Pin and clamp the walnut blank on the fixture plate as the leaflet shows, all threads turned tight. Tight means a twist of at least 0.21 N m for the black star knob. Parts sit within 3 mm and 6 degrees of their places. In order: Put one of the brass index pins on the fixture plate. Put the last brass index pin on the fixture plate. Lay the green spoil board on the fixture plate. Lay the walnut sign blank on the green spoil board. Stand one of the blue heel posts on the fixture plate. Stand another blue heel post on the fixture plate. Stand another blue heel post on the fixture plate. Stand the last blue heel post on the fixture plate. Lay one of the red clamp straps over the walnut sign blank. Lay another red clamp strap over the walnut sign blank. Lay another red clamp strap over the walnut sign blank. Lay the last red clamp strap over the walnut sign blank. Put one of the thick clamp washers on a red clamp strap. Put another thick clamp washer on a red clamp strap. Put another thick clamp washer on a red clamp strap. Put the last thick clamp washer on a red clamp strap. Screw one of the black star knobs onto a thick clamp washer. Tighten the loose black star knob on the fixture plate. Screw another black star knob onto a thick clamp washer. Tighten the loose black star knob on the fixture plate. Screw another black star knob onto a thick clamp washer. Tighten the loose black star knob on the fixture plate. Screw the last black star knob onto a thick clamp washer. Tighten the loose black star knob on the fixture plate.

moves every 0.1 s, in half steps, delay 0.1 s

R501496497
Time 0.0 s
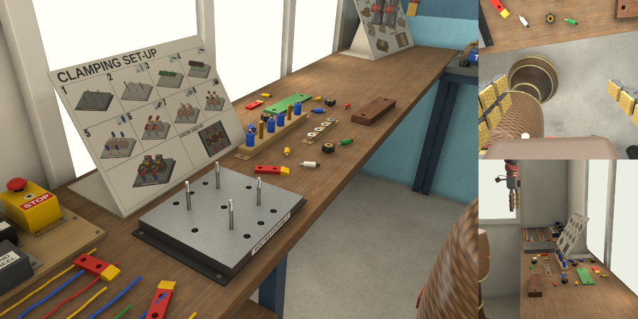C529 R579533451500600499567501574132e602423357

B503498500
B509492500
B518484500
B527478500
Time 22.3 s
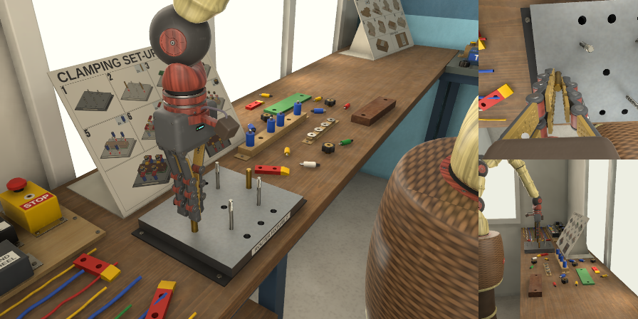C529 R481596382500600499559500581009e544442377

R502508499
R502508499
R502508499
R503506501
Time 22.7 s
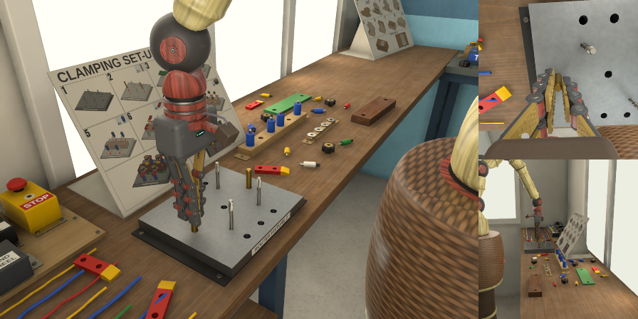C529 R481599382500600499559500581009e542444377

hold
hold
R502502499500500500513
R502500499
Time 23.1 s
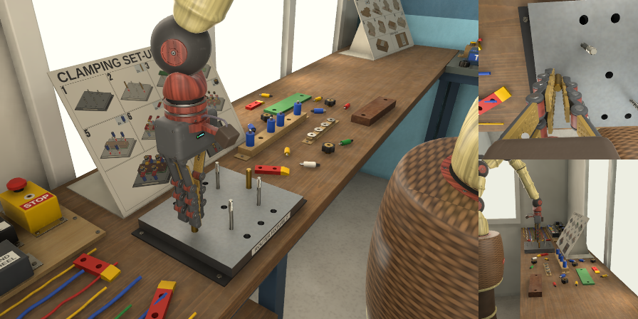C529 R481599382500600499559501581009e541444377

hold
hold
hold
R504496500
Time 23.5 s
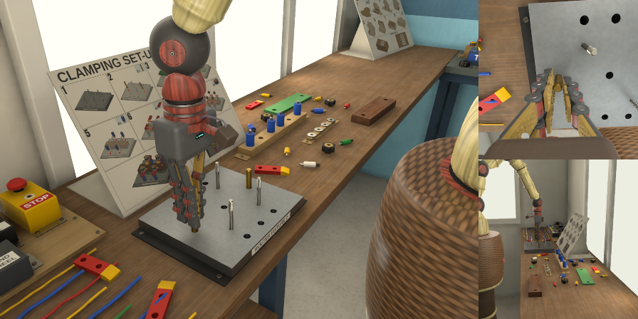C529 R480600381501600499559500581018e541444377

hold
hold
hold
hold
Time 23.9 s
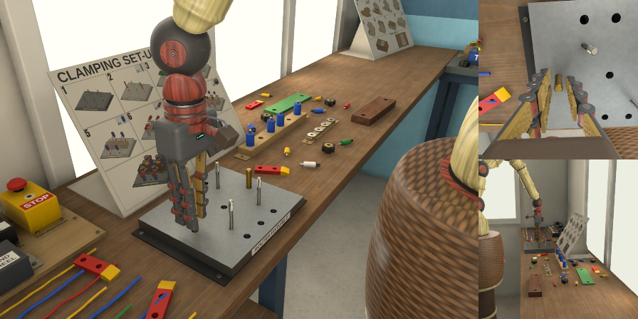C529 R481599382500600499559501581022e541444377

hold
hold
hold
hold
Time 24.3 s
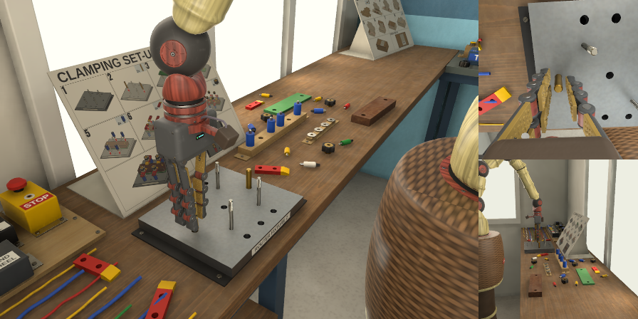C529 R481599382500600499559500581022e541444377

hold
hold
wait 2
R503492501
R503482501
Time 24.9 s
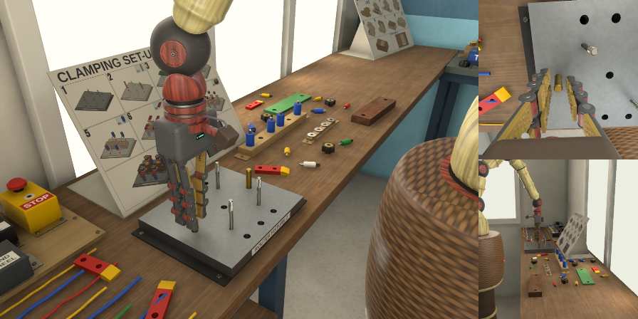C529 R481599382500600499559500581022e541444377

R505460502
R506440508500498500540
R518434538500492500540
R531440572500486500540
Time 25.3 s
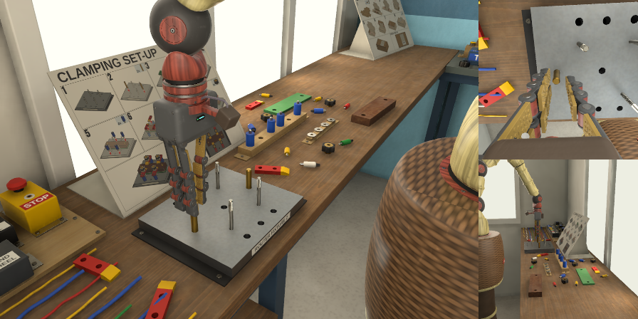C529 R481590383500600499558501582022e546440377

R541460602500482500540
R546476618502476499540
R548492623502472499540
R548496623502470499500
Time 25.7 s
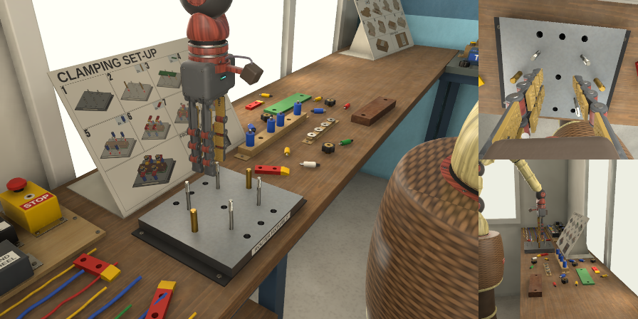C529 R489583405500600499545501589047e556435384

R549498625502468499500
R549498625504466498500
R551498624504464498500
R551498624504464498500
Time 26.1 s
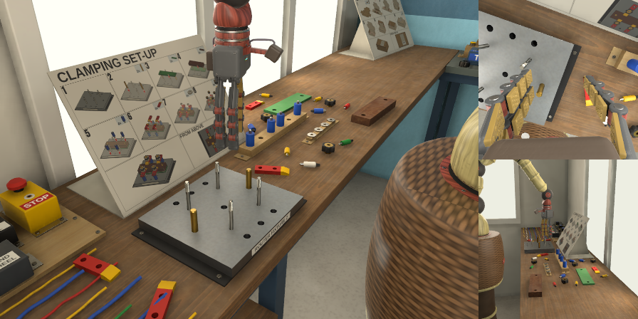C529 R498583431500600498522502598074e559435395

R550498627502462499500
R550498627502462499500
R552500626504462500500
R549498625504462500500
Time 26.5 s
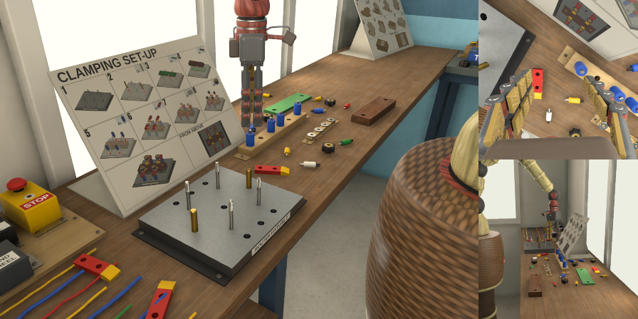C529 R509583461500600498491502600074e562439410

R549498625504460498500
R549498625504460498500
R549500625502462499500
R549498625502464499500
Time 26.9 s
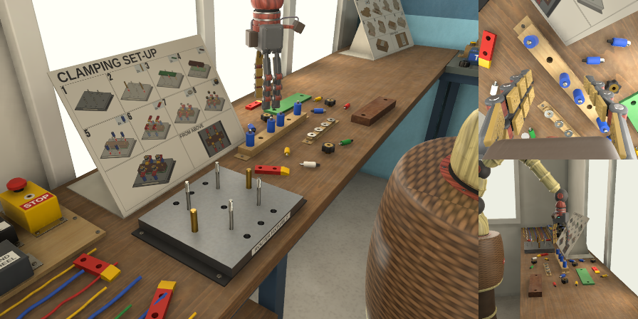C529 R518583488500600499463501593074e565444424

R549498625502464499500
R549498625504464500500
R549500625504466500500
R548504623502468499500
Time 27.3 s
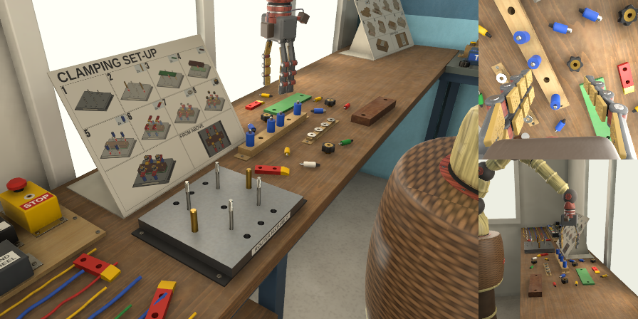C529 R528583514500600499441501580074e568452439

R547512621502470499500
R546524620503472501500
R541540609503476501500
R536552593504482498500
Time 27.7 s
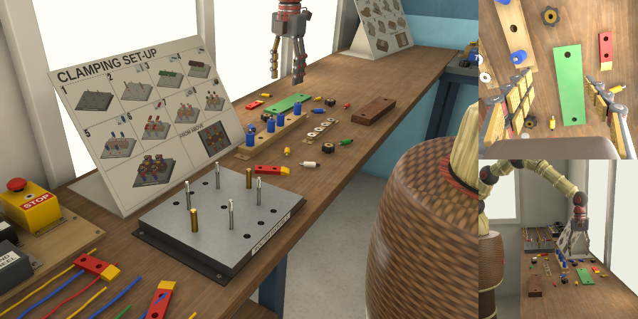C529 R536587537499600498427501568074e570462451

R525560563504488498500
R513558534
R503540512503498501500
R500520500
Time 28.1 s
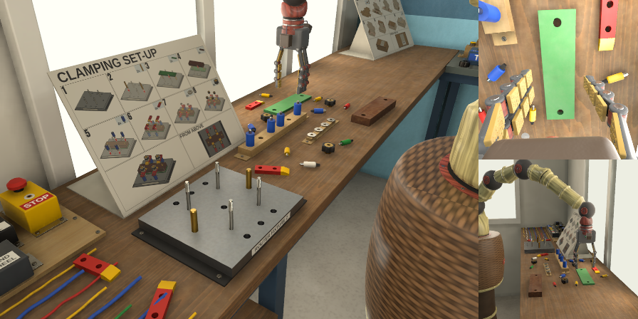C529 R540599549500600499422501562074e571476462

hold
hold
hold
hold
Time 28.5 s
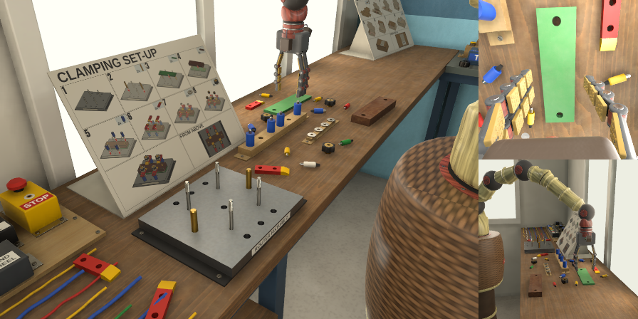C529 R540601549500600499422500562074e571478463

hold
hold
R500496496
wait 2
R498496496
hold
R500496496
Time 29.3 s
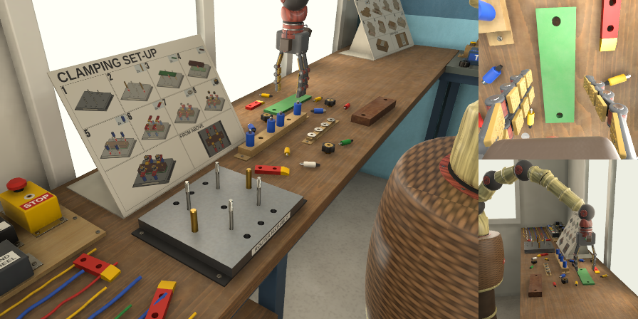C529 R540601549500600499422500562074e571478463

R501500497
R501504497
R501518497
R499528498
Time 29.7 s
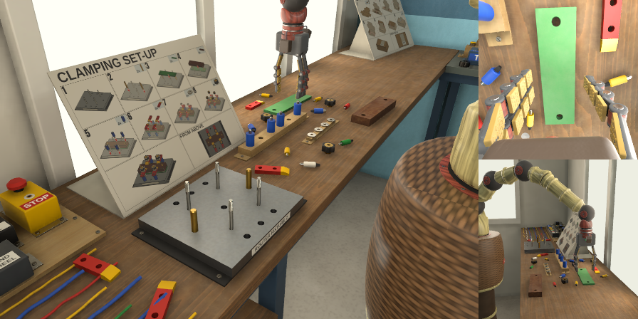C529 R540602549500600499422500562074e571479463

R500532496
R501528497502502499500
R501518497
R498506496
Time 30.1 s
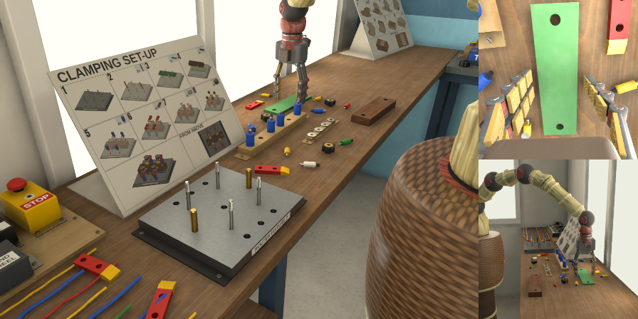C529 R540610549500600500422501563074e570483465

R498498496
hold
R501496497500500500472
hold
hold
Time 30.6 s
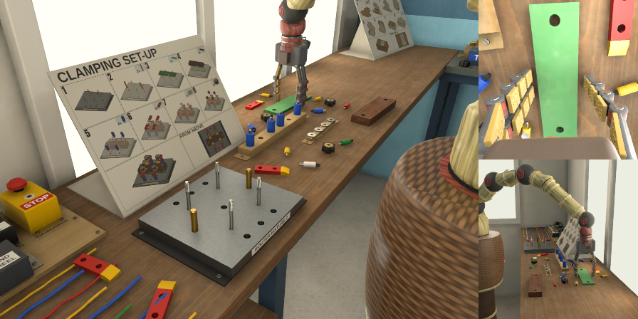C529 R540610549500600500422500563074e570484465

hold
hold
hold
hold
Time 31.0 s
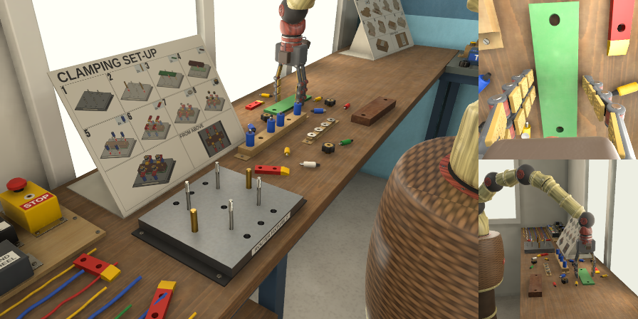C529 R540610549500600500422500563063e570484465

hold
hold
hold
hold
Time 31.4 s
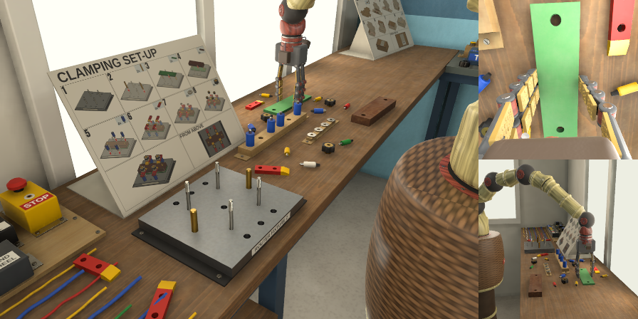C529 R540610549500600500422501563057e570484465

hold
R501490497
R500480496
R499456494
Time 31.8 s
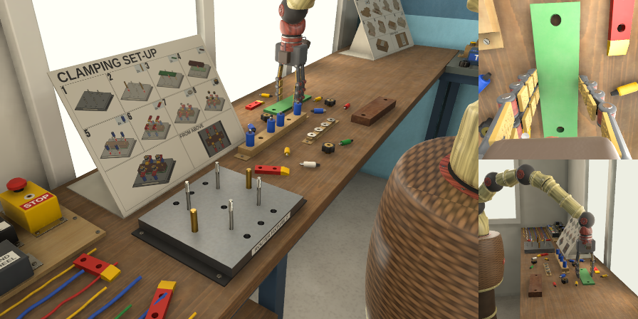C529 R540610549500600500422501563057e570483465

R497432484
R489412461
R479408435
R469418409500498500500
